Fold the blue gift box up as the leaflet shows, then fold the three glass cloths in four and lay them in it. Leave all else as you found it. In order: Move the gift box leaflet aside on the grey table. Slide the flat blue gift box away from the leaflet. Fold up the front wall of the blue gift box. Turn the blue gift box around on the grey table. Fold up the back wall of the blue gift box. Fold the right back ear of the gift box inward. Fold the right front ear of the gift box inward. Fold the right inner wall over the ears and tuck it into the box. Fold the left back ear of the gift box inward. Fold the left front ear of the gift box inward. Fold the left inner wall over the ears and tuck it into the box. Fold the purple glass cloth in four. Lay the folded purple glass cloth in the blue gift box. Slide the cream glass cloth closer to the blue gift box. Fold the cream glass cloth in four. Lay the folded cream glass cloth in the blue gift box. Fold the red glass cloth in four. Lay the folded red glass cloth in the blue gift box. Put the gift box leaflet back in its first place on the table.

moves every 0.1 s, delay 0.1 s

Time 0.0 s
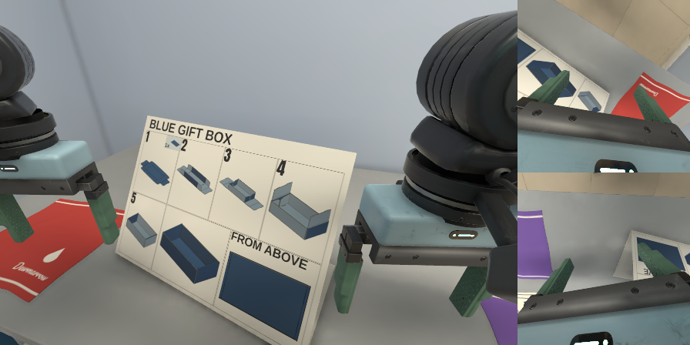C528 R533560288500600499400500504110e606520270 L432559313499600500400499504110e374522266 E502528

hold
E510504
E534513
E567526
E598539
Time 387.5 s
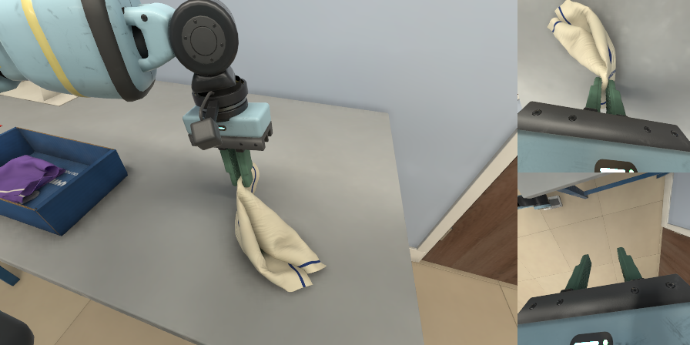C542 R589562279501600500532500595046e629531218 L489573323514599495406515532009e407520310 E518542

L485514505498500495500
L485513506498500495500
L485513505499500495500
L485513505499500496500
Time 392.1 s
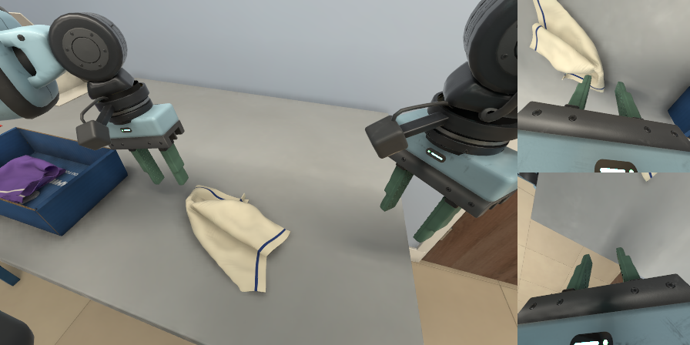C542 R542566298501600499454501589043e605527254 L458575327519598494405520526041e378530297 E518542

R469506512501486500500 L495494492501497505500
R470508512501487501500 L495493492501497505500
R470511511500488501500 L495492491501497505500
R470513511500488500500 L494493491501497505500
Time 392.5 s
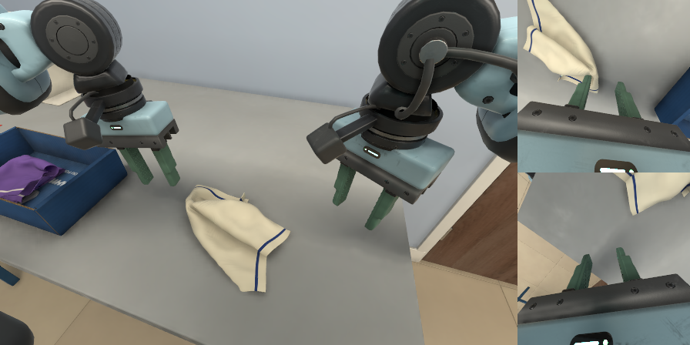C542 R529569303500600500436500577043e594527262 L455572323512599497403512522041e378528296 E518542

R470514511500488500500 L494494492501498505500
R471514510500489500500 L495493492501498504500
R472514510501490500500 L495493492501497504500
R472514510501490500500 L495493492501497505500e501490498
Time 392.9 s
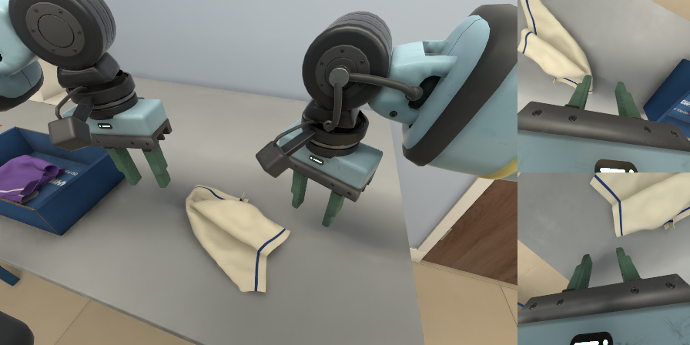C542 R516575308500600499424501565043e583530269 L453569319505600499402505518041e378526296 E518542

R477511508500491500500 L496495494500498504500e502491499
R485507505500494500500 L498497496500499503500e501496500
R493504503 L499499497
hold
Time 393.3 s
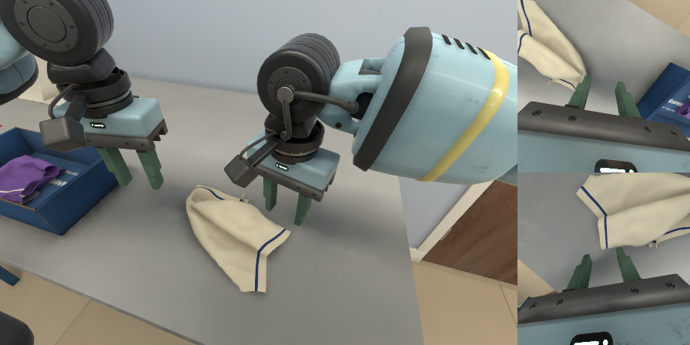C542 R507579311501600500417501556043e573532272 L451567317500600500401500515041e378523295 E518542

L500499500
hold
E499501
E494514
R500500500500499500500 E487532
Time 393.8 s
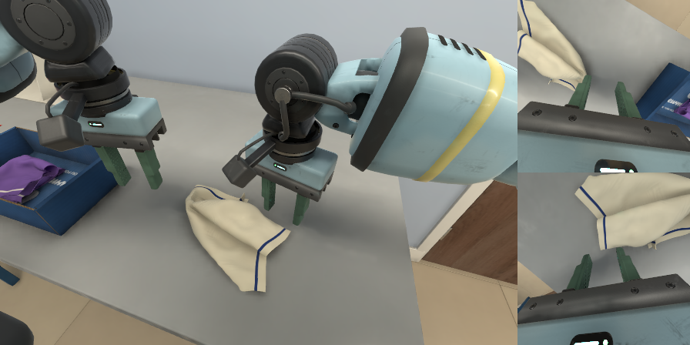C542 R507579311500600500417500556043e573533273 L451567317500600500401500515041e378523295 E518542

E483543
E486535
hold
hold
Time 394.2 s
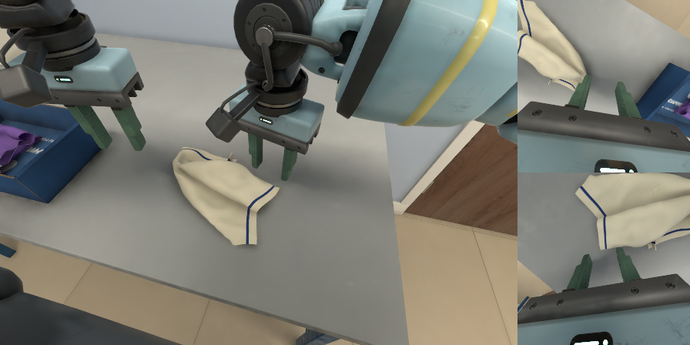C551 R502576313500600500413500550043e570530279 L446564316500600500400500509041e374520289 E514551

hold
hold
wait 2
R500504500500501500500
R501509500500502500500
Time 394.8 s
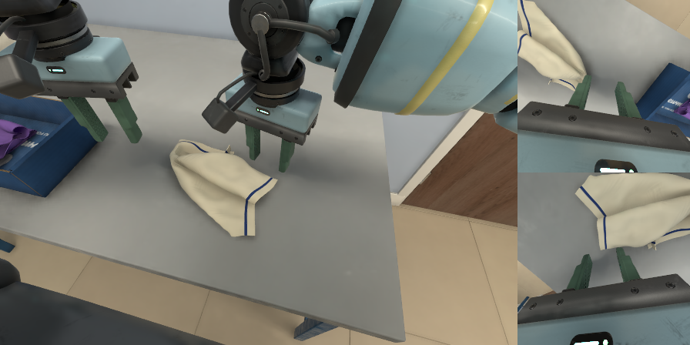C552 R501576314500600500413500549043e570529280 L445563316500600500400500508041e374520289 E514552

R502514500500502500500
R502516500500503500497
R502518499500503500497
R502518499500503500500
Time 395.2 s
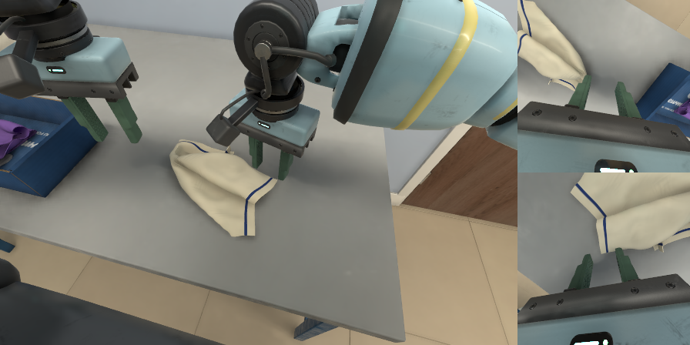C552 R502582314500600500415500553040e571532280 L445563316500600500400500508041e374520289 E514552

R502518500500503500500
R502517500500502500500
R501514500500502500500
R501509499
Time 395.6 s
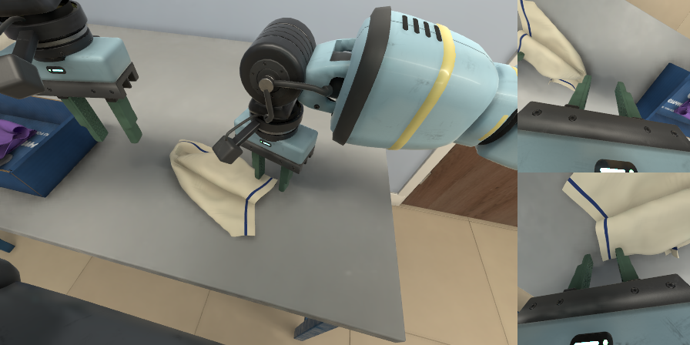C552 R503590313500600500417500556040e572537280 L445563316500600500400500508041e374520289 E514552

R501505499
hold
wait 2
R500501500
R500502500
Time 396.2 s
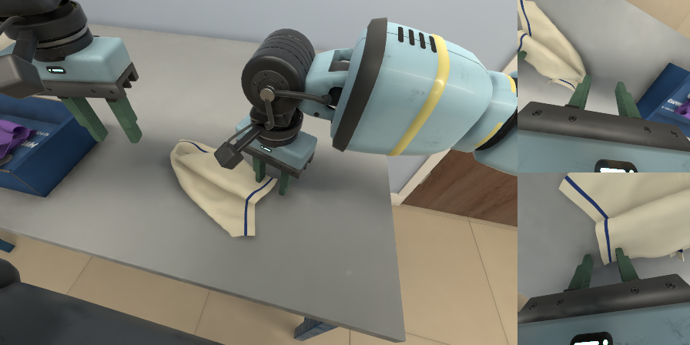C552 R503592313501600500417501556040e572538280 L445563316500600500400500508041e374520289 E514552

R500503500
R500503500
R500504501
R499504501
R498503502500500500495
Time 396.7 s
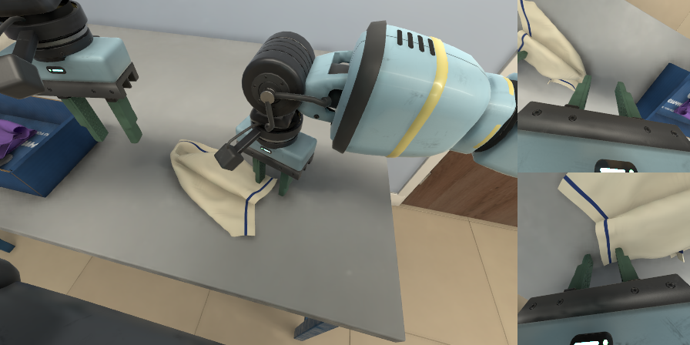C552 R503593313500600500417500556039e572538280 L445563316500600500400500508041e374520289 E514552

R497503502
R497503502500500499494
R497503502
R498503502499500499494
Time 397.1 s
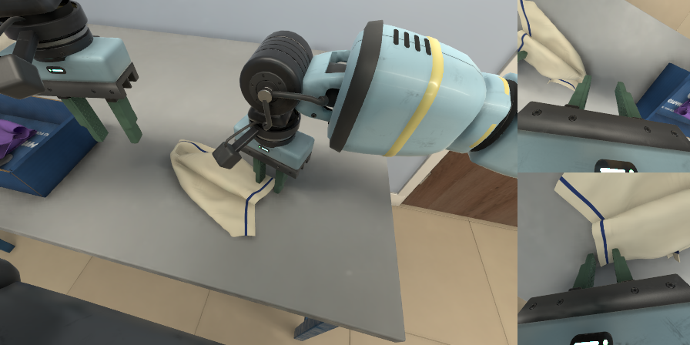C552 R502593314500600500417500556029e571539280 L445563316500600500400500508041e374520289 E514552

R498503502
R498503501500501500494
R497504502
R498503502500500499494
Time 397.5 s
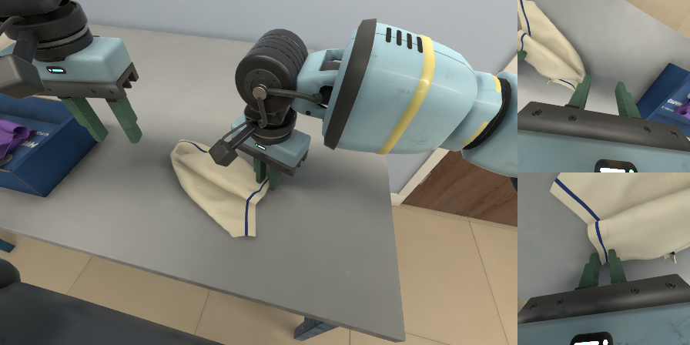C552 R501593315500600500418500557017e570539281 L445563316500600500400500508041e374520289 E514552

R497503502
R498503502500500500497
R498503502500500500500
R498503501500500499495
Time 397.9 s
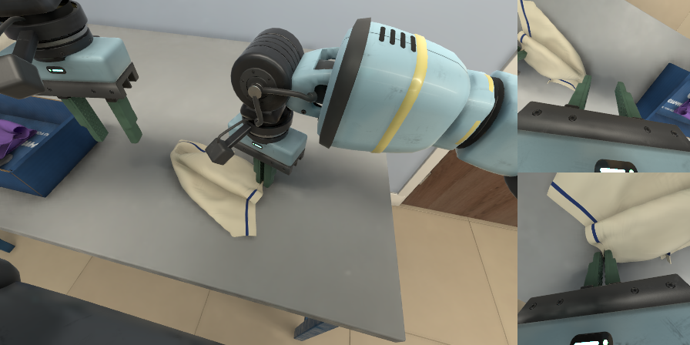C552 R500593316500600500418500557006e569539281 L445563316500600500400500508041e374520289 E514552

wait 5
R500504500
hold
R500503500
hold
hold
hold
R500500501 L505501498500499500500
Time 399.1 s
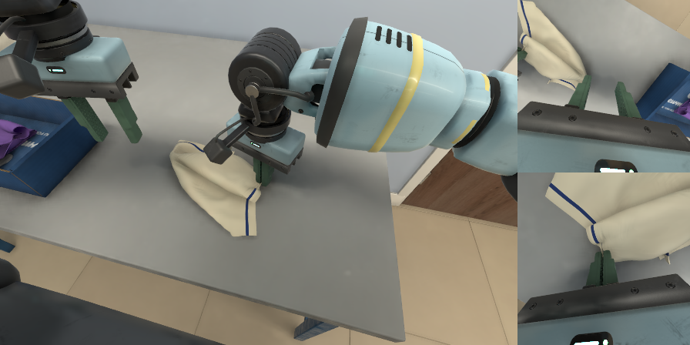C552 R499593316500600500418500557002e568538281 L445563316500600500400500508041e374520289 E514552

R500496503 L511502495
R501491506500501501500 L516503492500499500500
R502488507500502501500 L519504491
R504488509499503500500 L521504490500498500500
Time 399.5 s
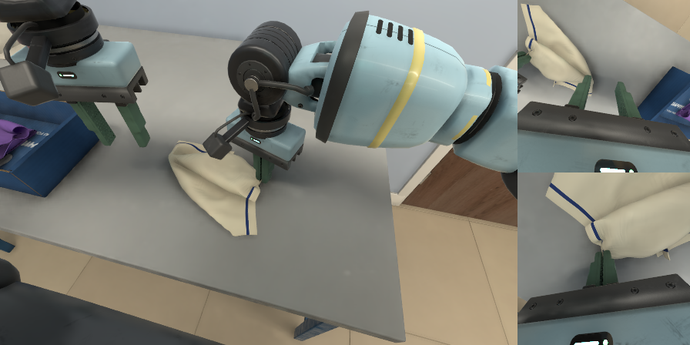C552 R499591317500600500418500557002e568537281 L450564313500600500400500507041e377519291 E514552

R504490511500505500500 L521504490
R503491512500506500500 L521504490500498499500
R503492513500507500500 L521504490500498499500
R504494514500507500500 L521504490
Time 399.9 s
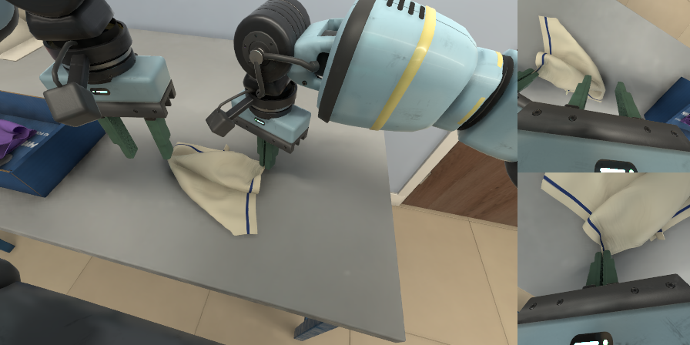C552 R501586322500600499422500563002e566535281 L459566309500600500400500504041e383517295 E514552

R505495514500508500500 L521505490500499500500e518492509
R505495514501508500500 L521505490500498500500
R505496513501508500500 L520505490
R504497513500509500500 L520507491
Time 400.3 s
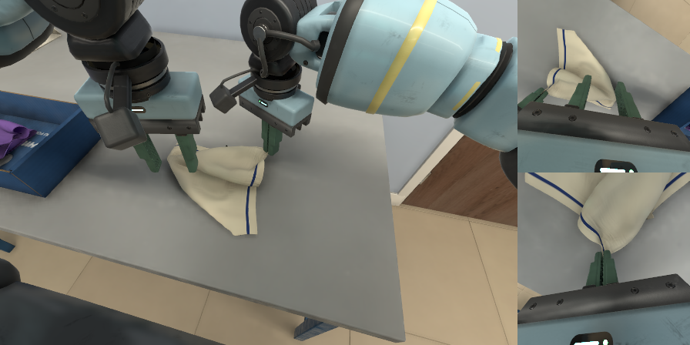C552 R503583328500600500430500571002e564534281 L468568304500600500400500502041e391514300 E514552

R504498512500509500500 L520509492
R504499511500508500500 L520509492
R504500511500508500500 L520509491
R504501510501509500500 L520510491
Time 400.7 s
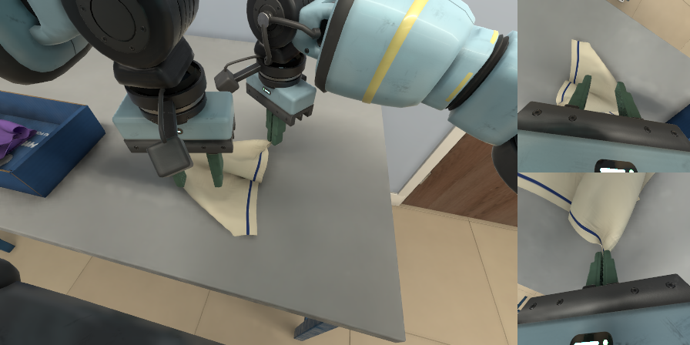C552 R505583333500600499440500580002e562533282 L477571300500600500400500501041e400513304 E514552

R504501509501509500500 L520510492e521498507
R503501509500508500500 L520510492e522497506
R503501509500508500500 L519509492
R503501507500507500500 L515507494
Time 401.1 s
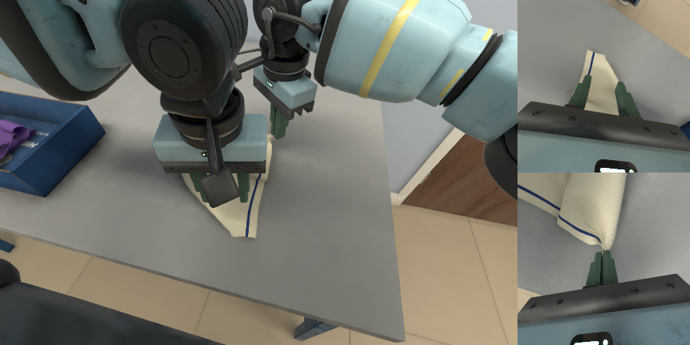C552 R507583337500600500451500587002e560533282 L486576297499600501400499501041e410513307 E514552

R502501505500505500500 L510505496
L505503498
hold
R500500500
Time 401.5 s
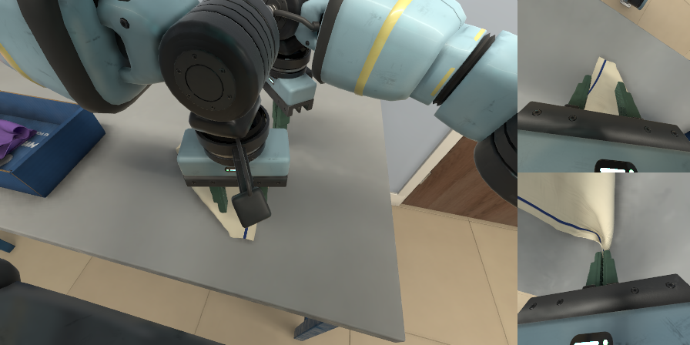C552 R507583340500600500457500590002e558534282 L490578295500600501400500501041e415513308 E514552

hold
L500501499
L501504499499501500500
L502507499499502500500
L503511499500504500500
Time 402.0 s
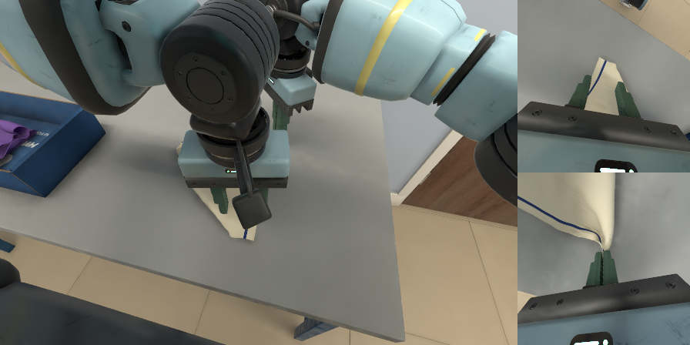C552 R507583340500600500457500590002e558534282 L490579295500600500400500502041e415514309 E514552

L504514498501505500500
L504516497500506500500
L504516497500506499500
L504515498500506499500
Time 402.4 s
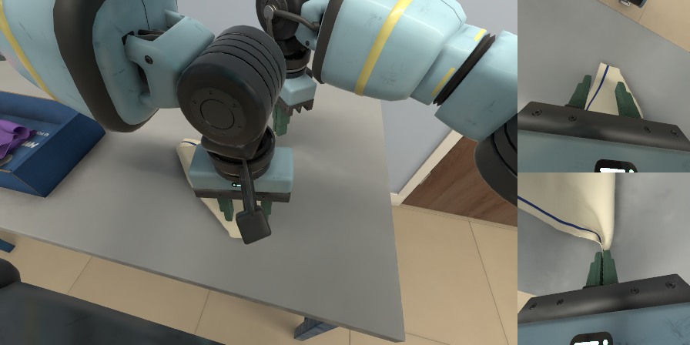C552 R507583340500600500457500590002e558534282 L492585294500600500400500509041e418517310 E514552

L504514498500505500500
L503512498500504500500
L502509499500503500500
L501504499
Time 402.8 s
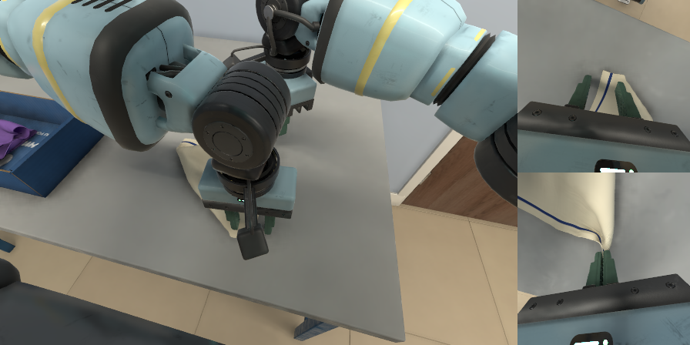C552 R507583340500600500457500590002e558534282 L494591293500600500401500517041e420521311 E514552

hold
hold
hold
L500501501
L500502501
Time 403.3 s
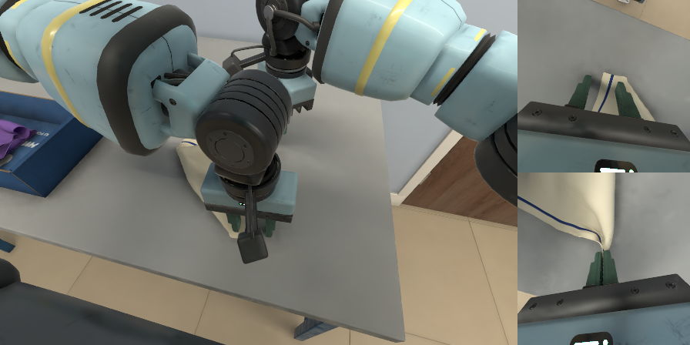C552 R507583340500600500457500590002e558534282 L494592292500600500402500518041e421522312 E514552

L500503500
L500503500
L499503500
L498503500
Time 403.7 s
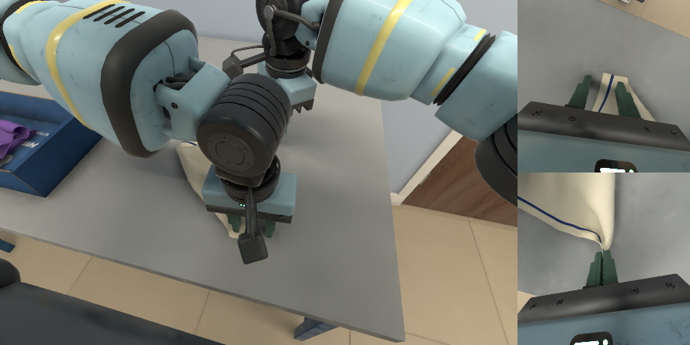C552 R507583340500600500457500590002e558534282 L494593293500600500402500518041e421522312 E514552

L497503500500500500493
L496503500
L497503500500500500492
L497503501
